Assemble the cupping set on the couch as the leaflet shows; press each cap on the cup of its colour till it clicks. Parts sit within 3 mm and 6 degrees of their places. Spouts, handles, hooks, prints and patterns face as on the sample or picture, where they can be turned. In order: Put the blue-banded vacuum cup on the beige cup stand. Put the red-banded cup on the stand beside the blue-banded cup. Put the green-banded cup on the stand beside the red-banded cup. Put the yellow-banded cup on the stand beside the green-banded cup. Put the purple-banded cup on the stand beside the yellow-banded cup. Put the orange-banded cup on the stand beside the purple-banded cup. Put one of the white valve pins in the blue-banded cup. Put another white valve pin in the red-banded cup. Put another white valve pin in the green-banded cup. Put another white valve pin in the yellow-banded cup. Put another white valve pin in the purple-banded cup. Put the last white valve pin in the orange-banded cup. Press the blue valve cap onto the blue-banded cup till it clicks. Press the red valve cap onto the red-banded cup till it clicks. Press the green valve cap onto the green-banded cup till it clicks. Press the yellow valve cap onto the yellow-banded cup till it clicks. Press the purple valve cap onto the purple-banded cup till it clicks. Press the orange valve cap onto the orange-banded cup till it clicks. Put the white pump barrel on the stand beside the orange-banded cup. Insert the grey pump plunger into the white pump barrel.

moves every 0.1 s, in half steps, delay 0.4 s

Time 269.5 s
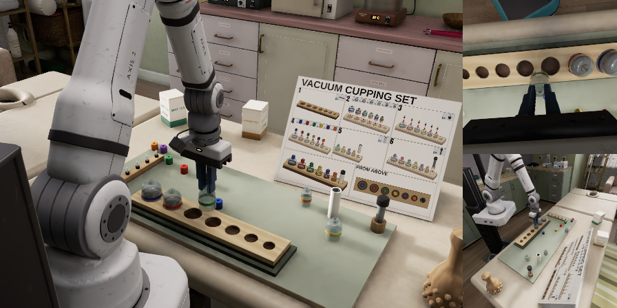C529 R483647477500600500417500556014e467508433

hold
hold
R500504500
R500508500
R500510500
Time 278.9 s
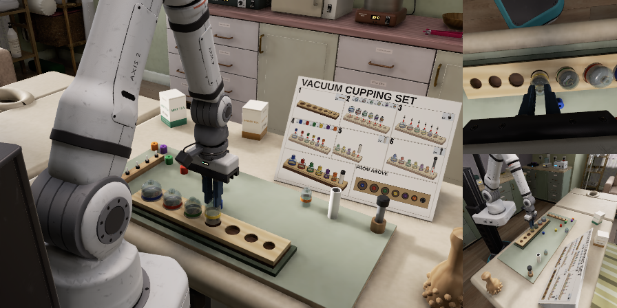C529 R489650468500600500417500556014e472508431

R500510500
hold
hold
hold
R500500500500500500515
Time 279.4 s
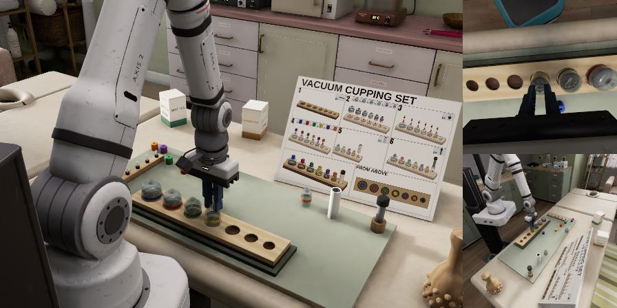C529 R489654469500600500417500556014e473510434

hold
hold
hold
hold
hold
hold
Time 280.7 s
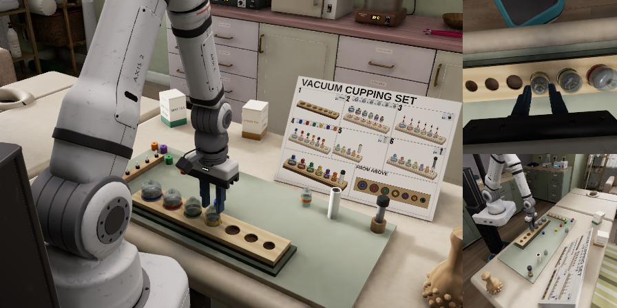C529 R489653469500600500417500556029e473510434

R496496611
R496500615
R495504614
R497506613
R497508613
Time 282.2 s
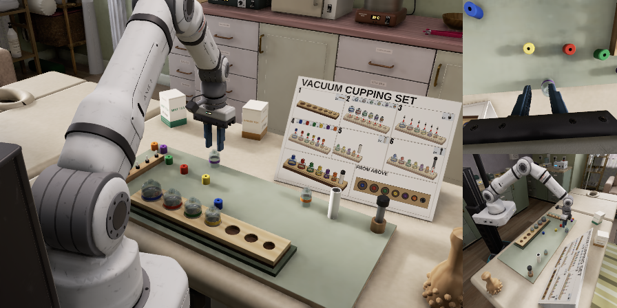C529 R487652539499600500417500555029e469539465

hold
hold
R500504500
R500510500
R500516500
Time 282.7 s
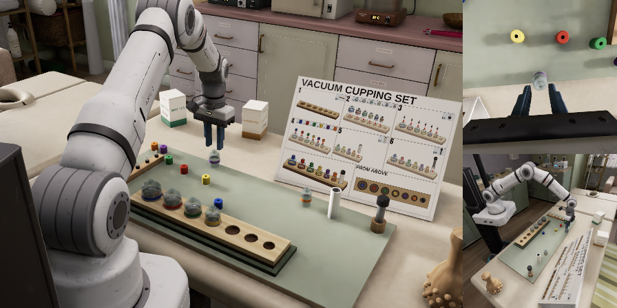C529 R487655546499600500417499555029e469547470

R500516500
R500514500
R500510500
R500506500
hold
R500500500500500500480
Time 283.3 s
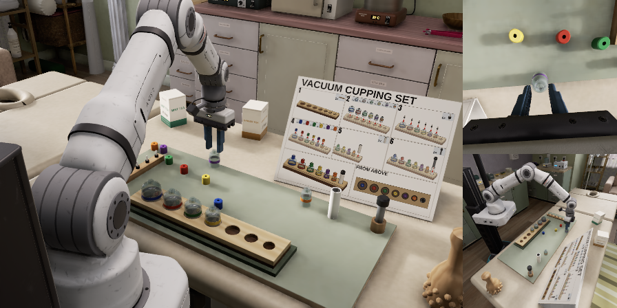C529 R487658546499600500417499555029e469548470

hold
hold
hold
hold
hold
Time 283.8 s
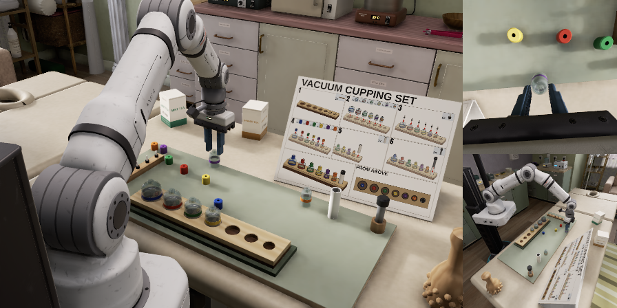C529 R487659546499600501417499555029e469549471

R501492497500500500494
R501486494
R504474476
R506468454
R512460424
R515462403
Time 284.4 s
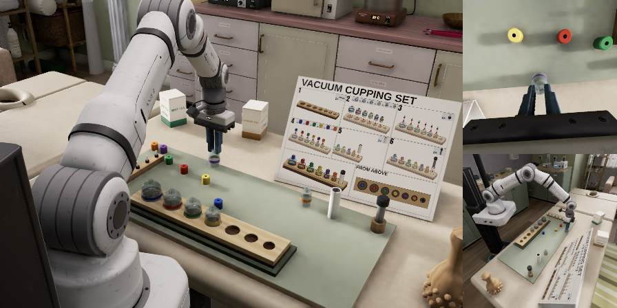C529 R487659546499600500417499555015e469549471

R519464390
R519468387
R518470385
R518472385
R518474385
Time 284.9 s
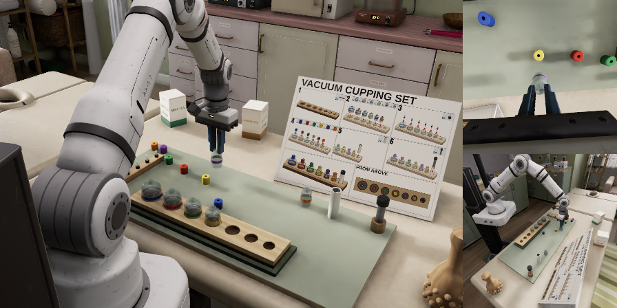C529 R489651533500600501417499555015e470535462

R519474387
R519476387
R518478385
R520486384
R519496387
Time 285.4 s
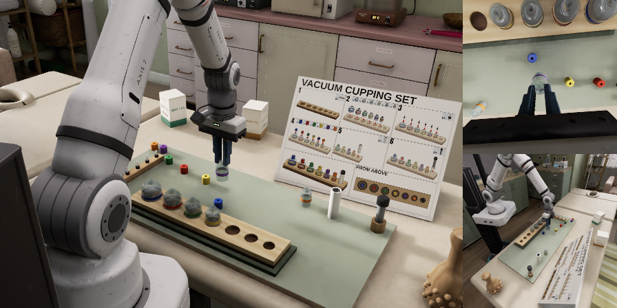C529 R494643501500600501417499555015e472517444

R517518395
R513538407
R509550438
R507548470
R502532492
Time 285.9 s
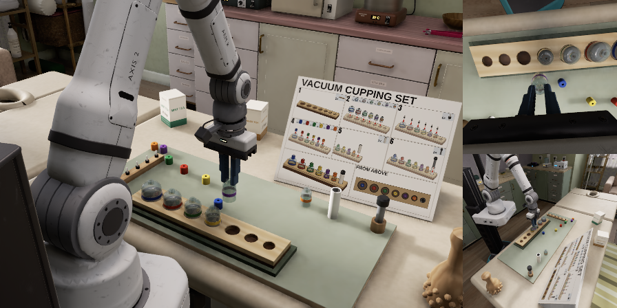C529 R499640472500600501417499555015e473506427

hold
hold
R500498500
hold
R500502500
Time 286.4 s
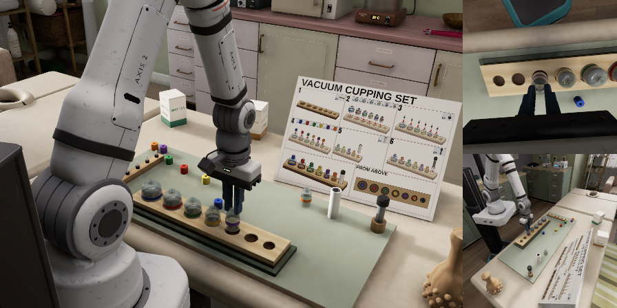C529 R501650461500600500417500555015e478508427

R500506500
R500510500
R500510500
R500510500
R500512500
R500514500
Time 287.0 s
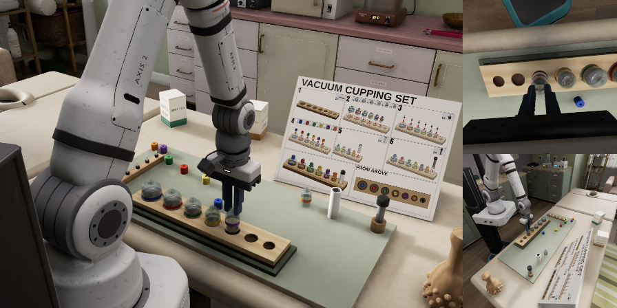C529 R501650461500600500417500555015e478508427

R500512500
R499510498
hold
hold
hold
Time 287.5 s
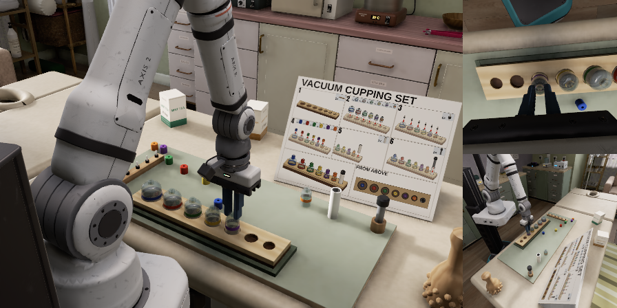C529 R501653461500600500417500556015e480510430

R500500500500500500515
hold
hold
hold
hold
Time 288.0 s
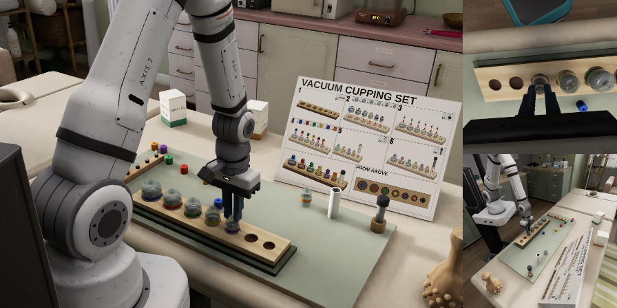C529 R501655461500600500417500556015e480510431

hold
R500490500
R504480502
R516474511
R531474523
R553482540
R570488553
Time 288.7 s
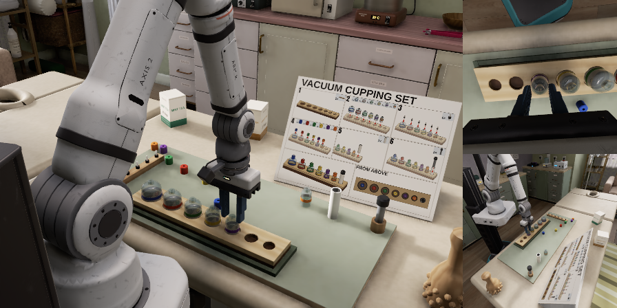C529 R501654461500600500417500555030e480510430

R581494563
R585498565
R584500563
R584502563
R583504566
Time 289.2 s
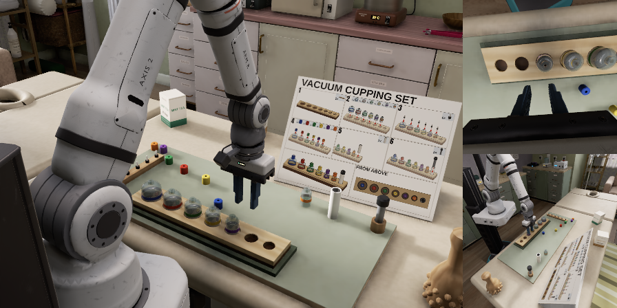C529 R509649467500600501417500555030e482511429

R582508564
R580514561
R574520555
R554526542
R533528527
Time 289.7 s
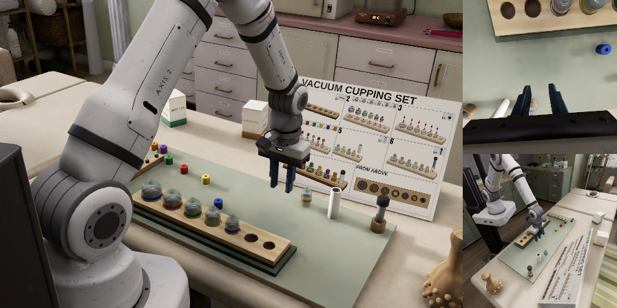C529 R532649485499600500417499555030e493521437

R515518512
hold
hold
hold
hold
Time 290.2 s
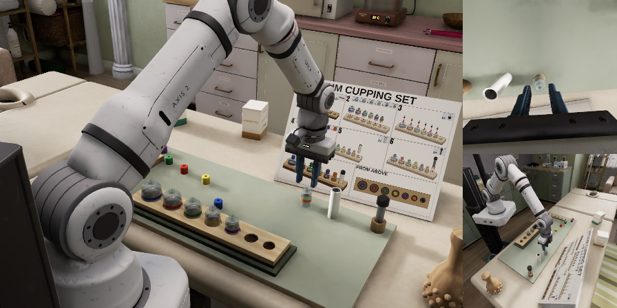C529 R548655497499600500417499555030e502534444

R500506500
R500512500
R500516500
R500516500
R499512498
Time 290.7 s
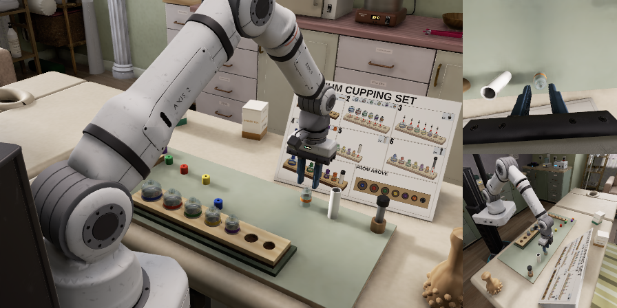C529 R548656497500600501417499555030e502535444

R499510498
hold
R500502500
R500500500500500500480
hold
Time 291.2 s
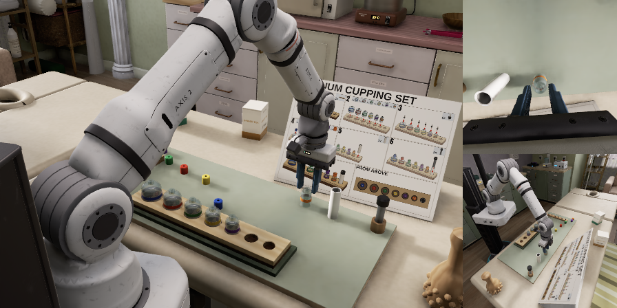C529 R548659497500600501417499555030e503537445

hold
hold
hold
hold
hold
R500498500500500500494
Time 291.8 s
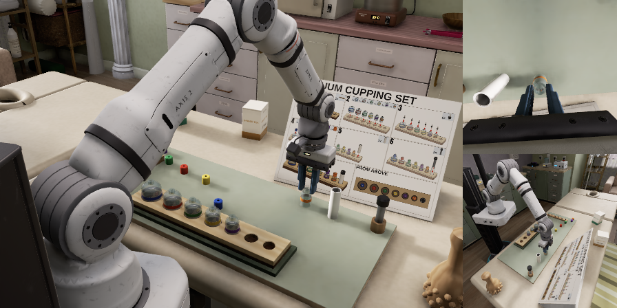C529 R548660497500600501417499555016e504537446

hold
hold
R500500500
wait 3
R500494500
R498486497
R485474483
R468468463
R449464440
R435468422
R427472413
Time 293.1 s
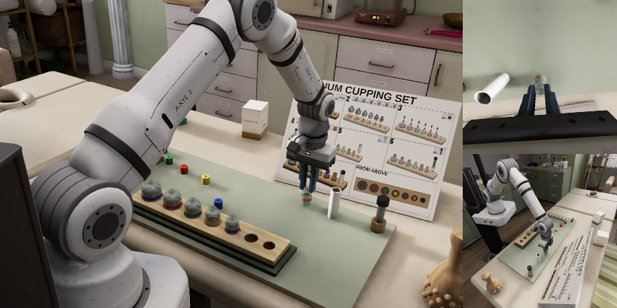C529 R548659497500600501417499555015e503537445

R424476411
R424480411
R422482409
R425488410
R428496415
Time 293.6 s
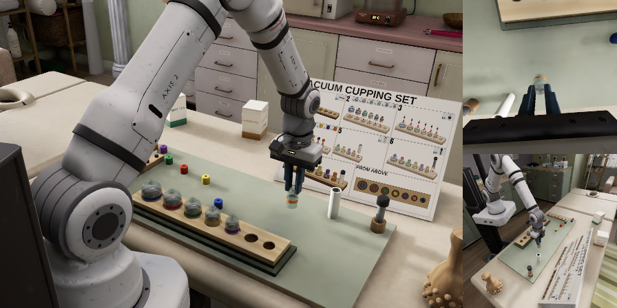C529 R537652484500600501417500555015e495522436

R445512435
R465520458
R483518480
hold
hold
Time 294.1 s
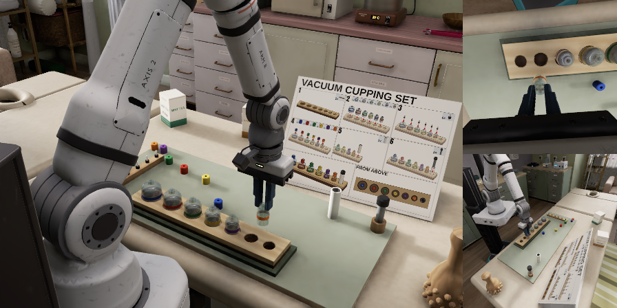C529 R516647460500600501417500555015e485509424

hold
hold
R500502500
R500506500
R500510500
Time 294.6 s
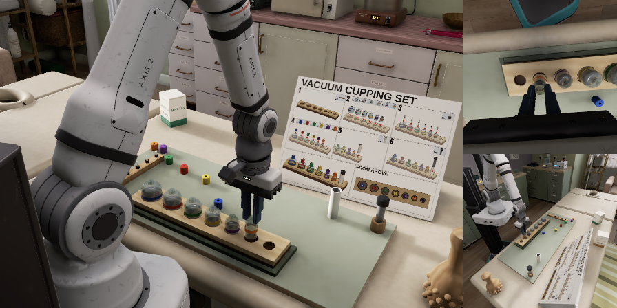C529 R511650454500600500417500555015e484508423

R500510500
R500512500
R500512500
R500512500
R500510500
R500510500
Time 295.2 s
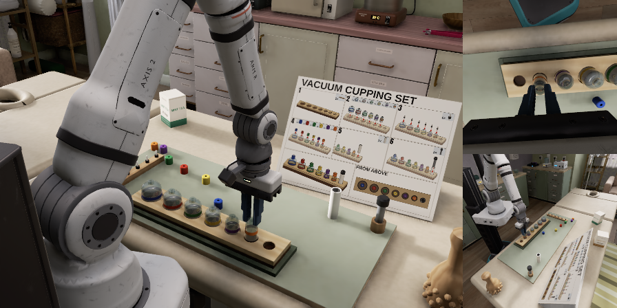C529 R511652454500600500417500555015e485509424

hold
hold
hold
R500500500500500500515
hold
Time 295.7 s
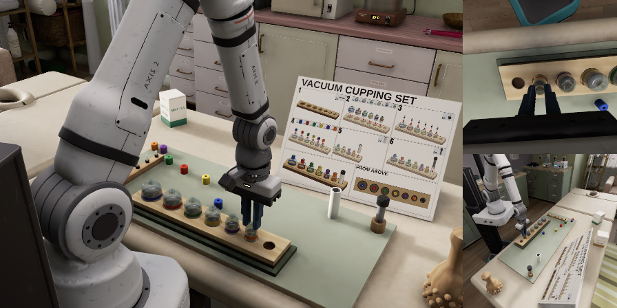C529 R511655454500600500417500555015e487511426

hold
hold
hold
hold
R499490498
R497478499500500500489
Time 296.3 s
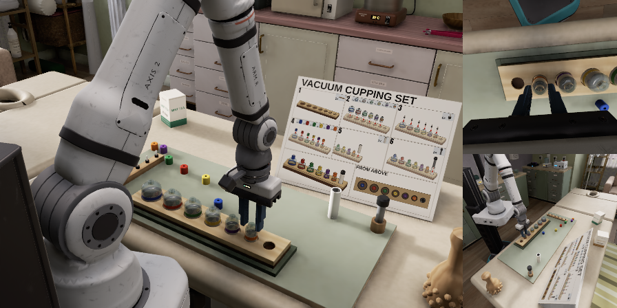C529 R511655454500600500417500555030e487511426

R482466509
R461464524
R434470541
R416478550
R404488555
R401494557
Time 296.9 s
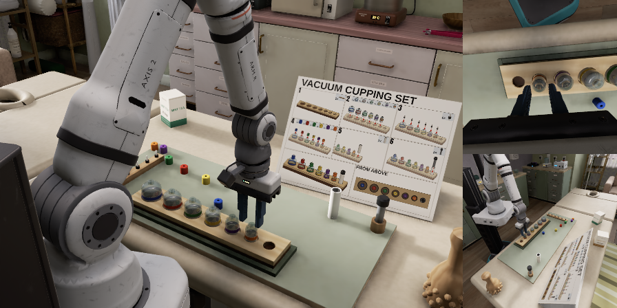C529 R511653454500600500417500555030e484509424

R399498558
R399500558
R399500558
R402500558
R402502558
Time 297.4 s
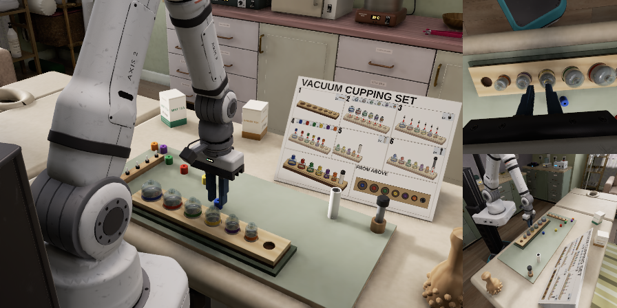C529 R492647465500600500417500556019e470506428

R400502560
R399502558
R401500557
R401502557
R402504558
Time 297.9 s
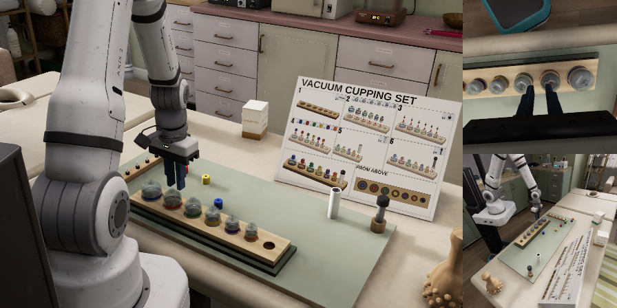C529 R465647481500600500417500555019e457507435

R402510558
R404516557
R406528554
R416538550
R441544534
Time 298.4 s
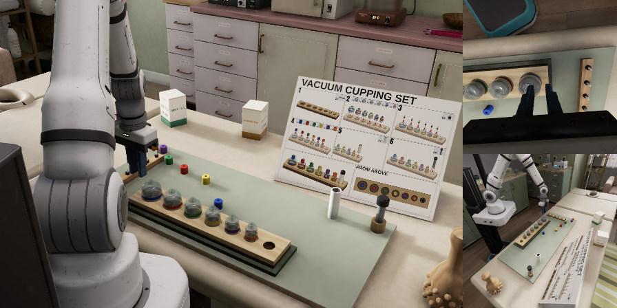C529 R440647496500600500417500555019e444512443

R469542519
R490526506
hold
hold
hold
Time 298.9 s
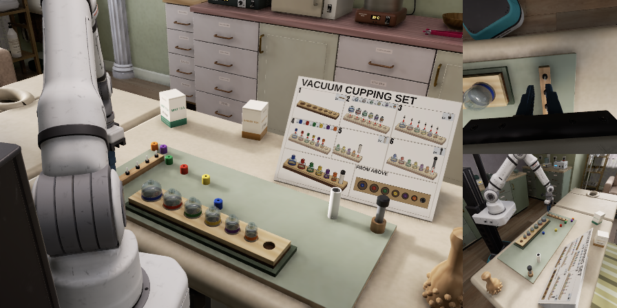C529 R418655509500600499417500555019e432523453

R500500500
R500504500
R500512500
R500518500
R500520500
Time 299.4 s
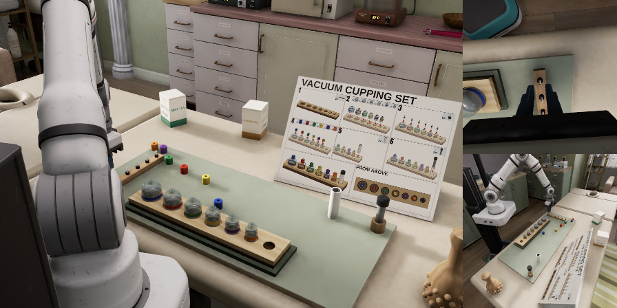C529 R417658510500600500417500555019e430525455

R499518498
R499514498
R500510500
hold
hold
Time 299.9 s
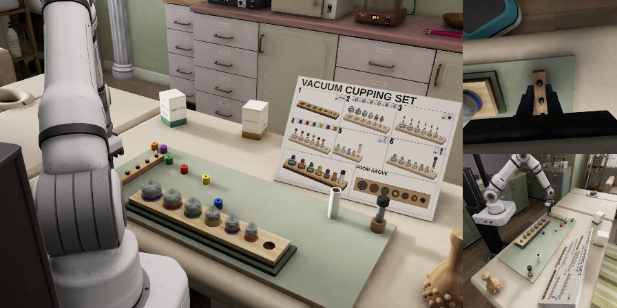C529 R417662510500600500417500555019e430527457

R500498500500500500481
hold
hold
hold
hold
hold
